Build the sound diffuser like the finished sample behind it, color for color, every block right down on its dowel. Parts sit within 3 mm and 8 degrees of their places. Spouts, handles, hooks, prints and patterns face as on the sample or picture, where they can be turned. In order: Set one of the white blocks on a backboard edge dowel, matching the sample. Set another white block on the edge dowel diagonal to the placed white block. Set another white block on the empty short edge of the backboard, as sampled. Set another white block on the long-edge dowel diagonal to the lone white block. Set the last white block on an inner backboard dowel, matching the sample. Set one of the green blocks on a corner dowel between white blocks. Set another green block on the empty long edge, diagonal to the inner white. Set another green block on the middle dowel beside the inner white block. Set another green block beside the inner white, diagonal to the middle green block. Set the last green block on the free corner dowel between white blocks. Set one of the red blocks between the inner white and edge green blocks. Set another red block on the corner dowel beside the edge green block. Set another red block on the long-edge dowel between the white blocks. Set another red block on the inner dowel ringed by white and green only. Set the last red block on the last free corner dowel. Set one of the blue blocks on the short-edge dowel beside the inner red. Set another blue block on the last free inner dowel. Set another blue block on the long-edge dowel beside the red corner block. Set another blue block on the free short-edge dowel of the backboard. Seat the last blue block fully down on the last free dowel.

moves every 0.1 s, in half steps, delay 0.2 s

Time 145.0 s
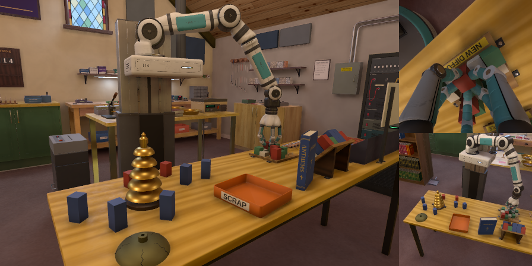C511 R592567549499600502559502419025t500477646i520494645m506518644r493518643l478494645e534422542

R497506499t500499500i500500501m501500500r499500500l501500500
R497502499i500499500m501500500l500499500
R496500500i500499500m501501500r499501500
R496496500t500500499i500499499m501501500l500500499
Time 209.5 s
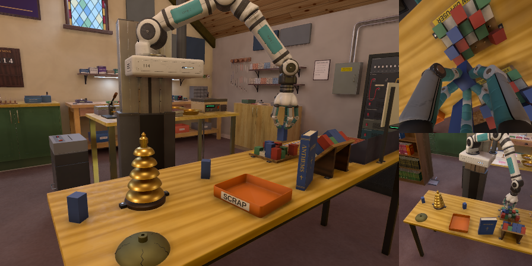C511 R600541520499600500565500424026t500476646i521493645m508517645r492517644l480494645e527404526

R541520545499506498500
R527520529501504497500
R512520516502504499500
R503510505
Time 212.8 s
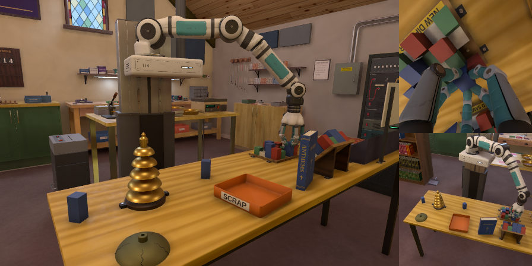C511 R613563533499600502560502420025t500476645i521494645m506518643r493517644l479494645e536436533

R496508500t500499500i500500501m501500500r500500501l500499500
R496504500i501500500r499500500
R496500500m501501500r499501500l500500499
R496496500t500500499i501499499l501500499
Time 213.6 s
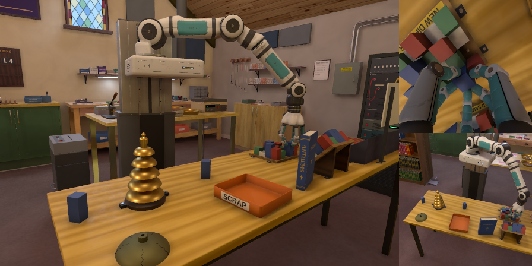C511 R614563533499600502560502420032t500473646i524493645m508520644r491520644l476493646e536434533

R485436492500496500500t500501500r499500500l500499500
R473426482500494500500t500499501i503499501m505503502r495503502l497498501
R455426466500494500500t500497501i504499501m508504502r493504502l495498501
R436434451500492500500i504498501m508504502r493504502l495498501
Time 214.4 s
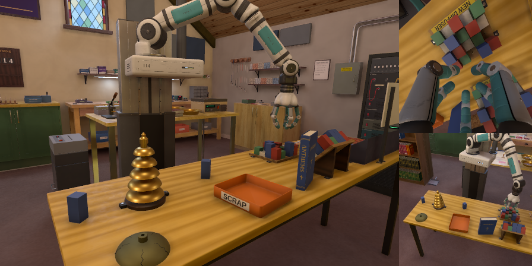C511 R598539521500600501566501425045t500469646i529491646m517525646r483525646l471490646e528405527

R415476434499492503500r499501500
R415480434499492503500
R413482435500492500500
R413482435500494500500
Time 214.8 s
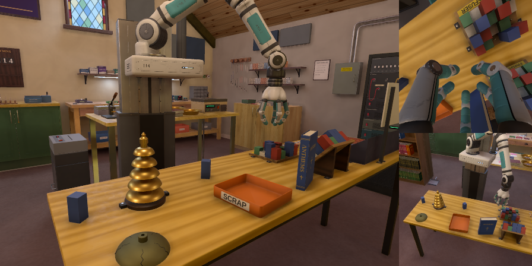C511 R579533506499600501571501429047t500468646i529491647m518526646r482525646l470490646e519391520

R413482435498494501500
R413484435498492501500
R413484435498492501500
R415484434498492501500
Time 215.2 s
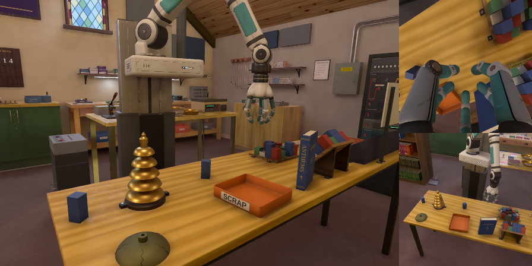C511 R561530492500600501574501433047t500468646i529491647m518526646r482526646l470490646e510383512

R413484433500492500500
R413484433500492500500
R413486435498492501500
R415486434498492501500
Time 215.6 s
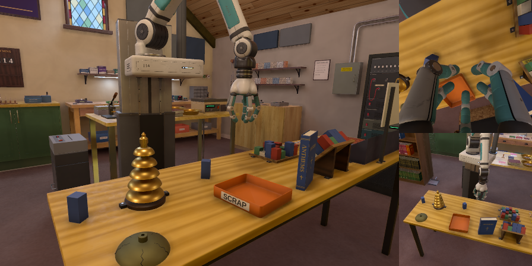C511 R542527477500600501578501438047t500468646i529491647m518526646r482526646l470490646e499376504

R413486435499492503500
R413486433499494503500
R414486432498494501500
R413486435500492500500
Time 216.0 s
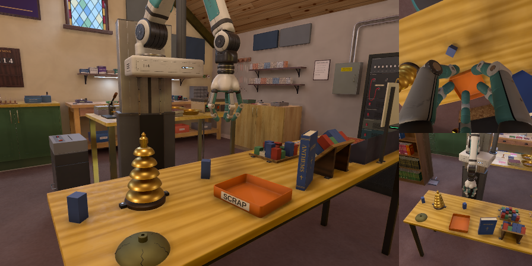C511 R523524462499600501582501443047t500468646i529491647m518526646r482526646l470490646e488373497

R413488435500492500500
R413488433498492501500
R413486433498492501500
R415486434498492501500
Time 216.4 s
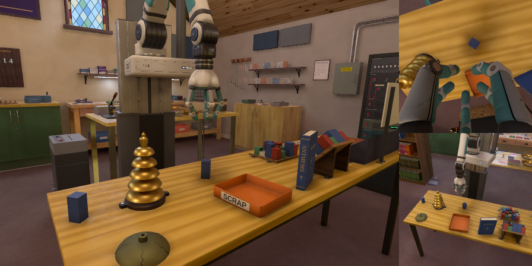C511 R504522447500600501585501448047t500468646i529491647m518526646r482526646l470490646e477371490

R415488434498492501500
R413490433498492501500
R413490433498492501500
R414488432500492500500
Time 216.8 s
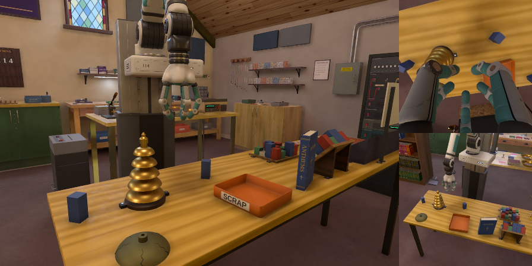C511 R485519433500600501588500453047t500468646i529491647m518526646r482526646l470490646e467371485

R413490435500494500500
R413492435498494501500
R415496434498492501500
R415502434499492503500
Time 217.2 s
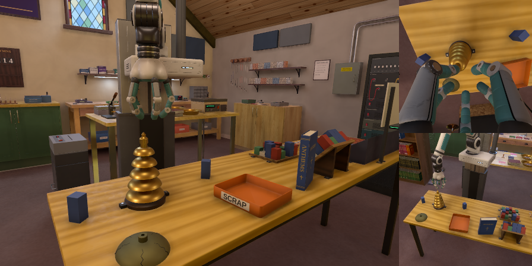C511 R466517418501600501591500458047t500468646i529491647m518526646r482526646l470490646e457373479

R415514434499492503500
R419526437498492501500
R424544443500492500500
R430558447498492501500
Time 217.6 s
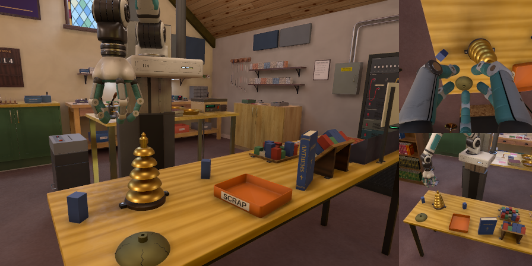C511 R447519403500600501593500464047t500468646i529491647m518526646r482526646l470490646e448379472

R441574455498494501500
R454584464498494501500
R466592476498492501500
R480594485497492499500
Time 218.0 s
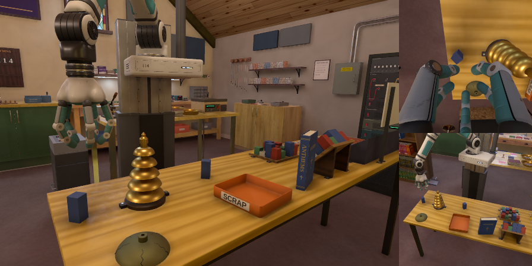C511 R433534392500600501595500469047t500468646i529491647m518526646r482526646l470490646e440393461

R488584493497494499500
R494568496498496501500
R497548499498496501500
R501532502
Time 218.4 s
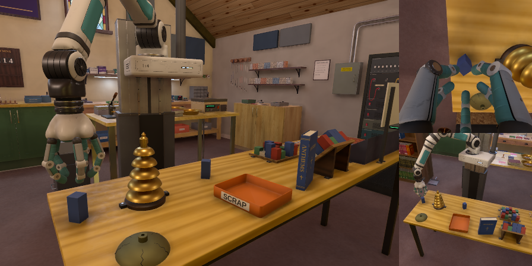C511 R428553388501600501597500475047t500468646i529491647m518526646r482526646l470490646e436410452

R501514502
R501502502
hold
hold
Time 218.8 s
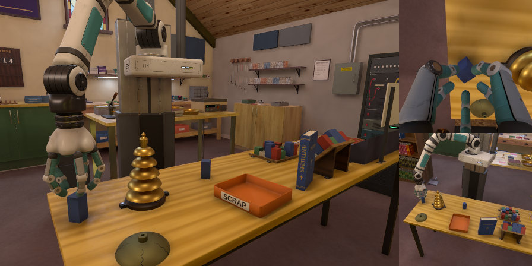C511 R428560388500600500597500476047t500468646i529491647m518526646r482526646l470490646e436416450

hold
hold
R502498504
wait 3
R502510504
R502522504
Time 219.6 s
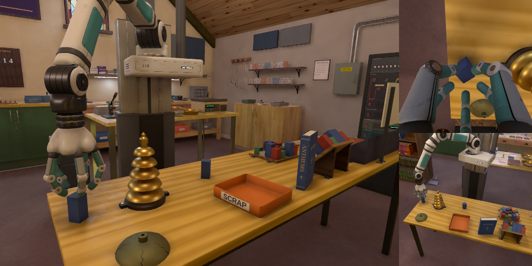C511 R428559388500600500597500476047t500468646i529491647m518526646r482526646l470490646e436416450

R501524502500498500500
R498518501t500501500i498500500m500499500r500499500l501500500
R499510503t500505500i495501500m498496500r502497500l504501500
R499506503
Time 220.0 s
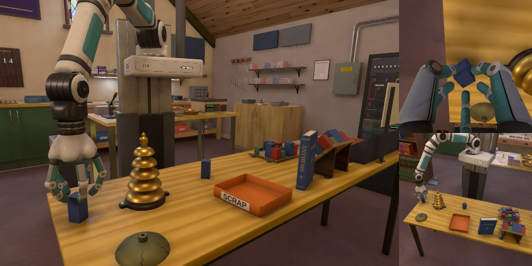C511 R428564388500600500597500477047t500468646i529491647m518526646r482526646l470490646e436419449

Rt500505500i495502500r502497500l504501500
R501498502t500505500i495502500m497496500r502497500l504501500
Rt500505500i495502500r502497500l504501500
Rt500505500i495502500m497497500r502497500l504502500
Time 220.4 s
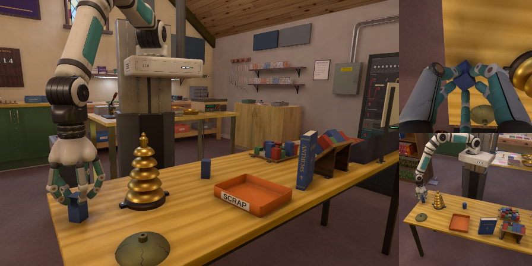C511 R428565389500600500597500477039t500474646i524492647m516522646r484523646l474491646e436421449

Rt500499500i499500500m501500500r502496500l504502500
Rt500506497i492502496m496493497r504494497l507502497
R501496502t500516491i478507487m487481488r512483489l521506488
R501478502t500526484i466511475m480472477r519474478l531510477
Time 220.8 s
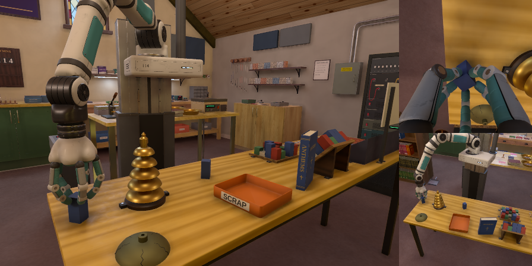C511 R428565389500600500597500477035t500475647i522493648m515521647r485521647l477493647e436421449

R501454502500498500500t500527483i465511473m480471476r519472477l534510475
R502432504500496500500m485472478r514474480
R503416507500494500500m490472480r510474482l533509476
R509402509500492500500m491471481r509473482
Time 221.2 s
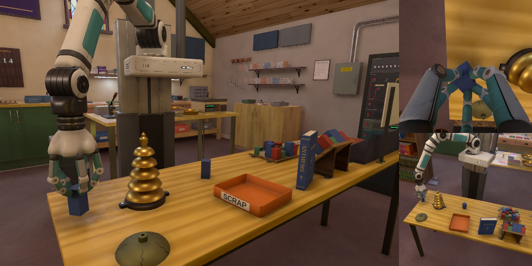C511 R429559388500600500597500478026t500477646i520494646m507519644r492519643l479494645e436417450

R513394514500490500500
R520394519500490500500t500527483i465510474m492470481r508473483
R525396524500490500500
R533400531502492499500m493470481r507472483
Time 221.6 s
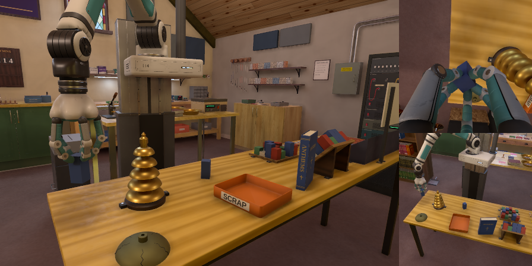C511 R431537391500600499599500484026t500477646i520494646m507519644r492519643l479494645e438400457

R542406537502492499500
R553418546503490501500i465510473m495470481r505472483l533509475
R561428553501490502500
R569442560500492500500m496469482r504472484
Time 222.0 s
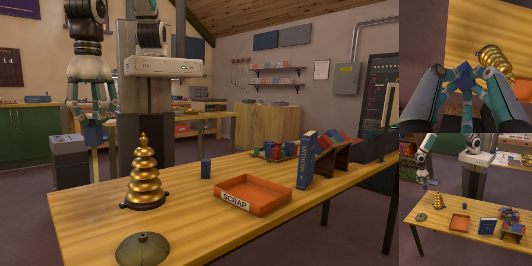C511 R439516398500600500600500491026t500477646i520494646m508519644r492519643l479493645e442383468

R574456567501492497500
R578472569502490499500m497469482r503472484l534510475
R580484570502490499500
R580494570502490499500i464511472m498469482r502471484
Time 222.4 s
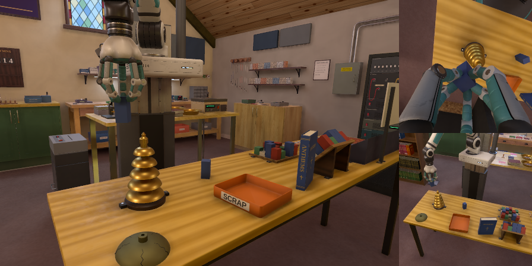C511 R455505411500600500600500498026t500477646i520494646m508518644r492518643l479493645e449371481

R580498570500492500500
R581502572500492500500m499468483r500471485
R581502572501490497500
R578504571501490497500m501468483r499471485l534511474
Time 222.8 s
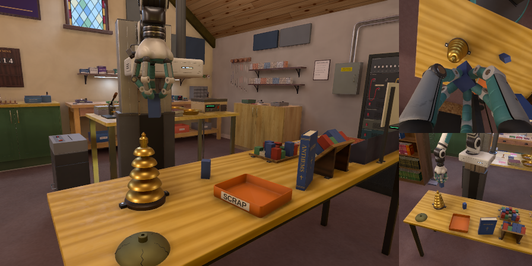C511 R473504426499600499600501505026t500477646i520494646m508518644r491518644l479493645e457365491

R578504571502490499500
R581504572502490499500
R580504570499492498500i464512471m502468483r498471486
R580504570499492498500
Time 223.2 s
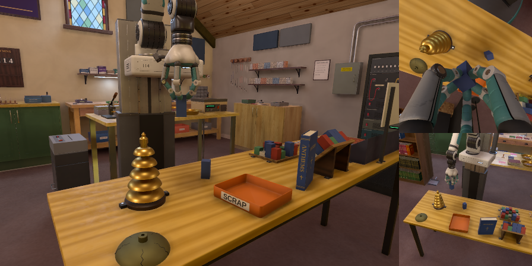C511 R491505442499600500599501513026t500477646i520494646m508518644r491518644l479493645e464363498

R578504571502490499500m503468483r497470486
R580504570502490499500
R580504570501492497500
R580504570501492497500t500528482r496470485l535510473
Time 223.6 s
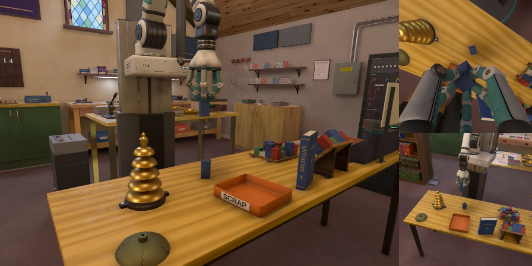C511 R510507457499600500598501519026t500477646i520494646m509518644r491518644l479493645e471362504

R578504569502490499500
R579506568502490499500
R580506570501490497500
R580506570501490497500
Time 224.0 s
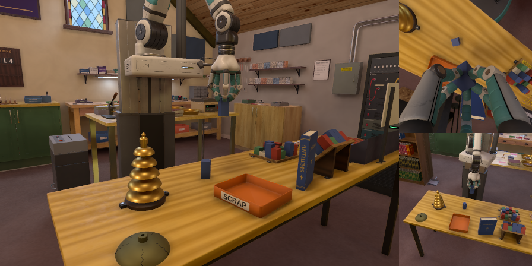C511 R528508473499600500597501526026t500477646i520494646m509518644r491518644l479493645e479363509

R580506570502492499500
R580506570502492499500
R580508570499490498500
R580508570499490498500i463511471m503469484r496471486
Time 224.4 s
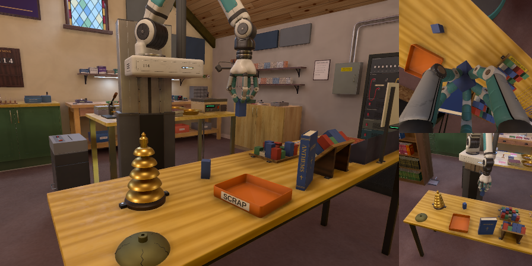C511 R546510488499600500595501533026t500477646i520494646m509518644r491518644l479493645e489366514

R580506570502492499500
R578506569502492499500
R578508569501490497500
R578508571501490497500
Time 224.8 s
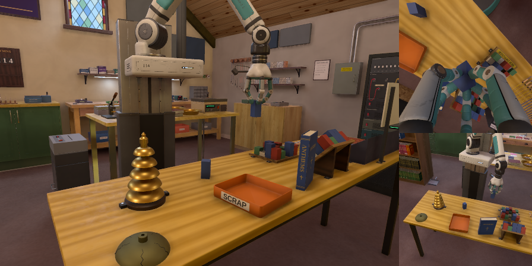C511 R565512504499600500592501539026t500477646i520494646m509518644r491518644l479493645e499371520

R580508570502490499500
R580512570502490499500
R578516569499492498500
R575520568499492498500
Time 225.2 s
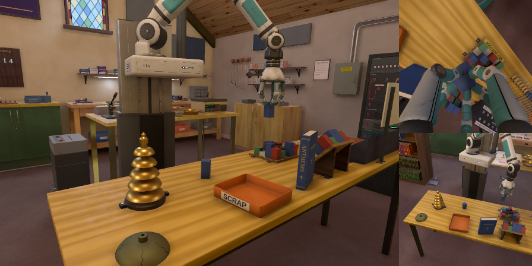C511 R583514519499600500589501546026t500477646i520494646m509518644r491518644l479493645e510379526

R575526568501490497500
R573536565502490499500
R570546562502492499500i463510470r496472486l536509472
R562558555501492497500
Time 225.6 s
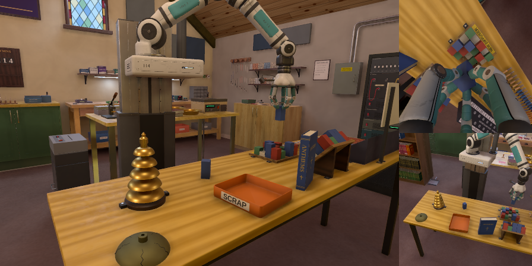C511 R601520534500600500585500552026t500477646i520494646m509518644r491518644l479493645e520391533

R550566545499492498500
R532566529499492498500i464509472m504470485l535509474
R517560516501494497500
R508544507501496497500
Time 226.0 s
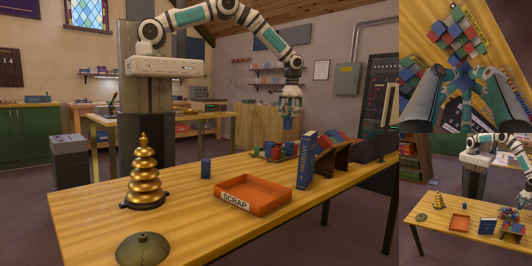C511 R614534545499600500582501557026t500477646i520494646m509518644r491518644l479493645e530410539

R502530504t500528481r496472487l535509472
R498514501500498500500
hold
hold
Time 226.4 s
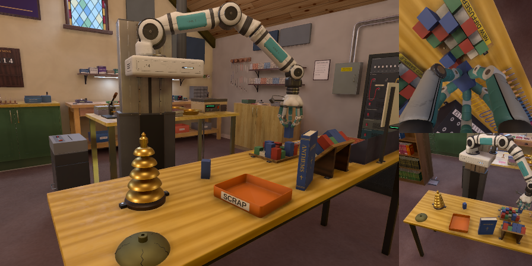C511 R616543547500600500580500560026t500477646i520493646m509518644r491518644l479493645e533420541

R497496499501500497500
Rl535508473
R497498499500500500500
hold
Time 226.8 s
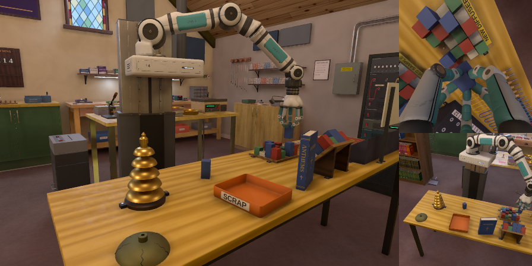C511 R616543547500600500580500560026t500477646i520493646m509518644r491518644l479493645e533420541

hold
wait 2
R496496500i464509472m504471486r495473488
R493496499
hold
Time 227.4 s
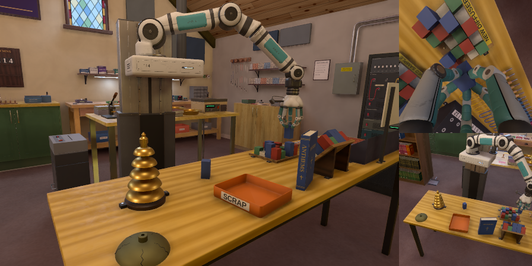C511 R616544547500600500580500560026t500477646i520493646m509518644r491518644l479493645e533420541

hold
R498498501
hold
R496500502
R496506500499498503500
R496520500
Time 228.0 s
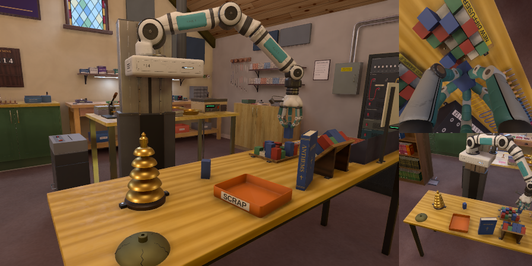C511 R615544547500600500580500560026t500477646i520493646m509518644r490518644l479493645e533420540

R498534501500498500500
R497538499
R498528496t500529481i463508471r495474488l535507473
R498520496
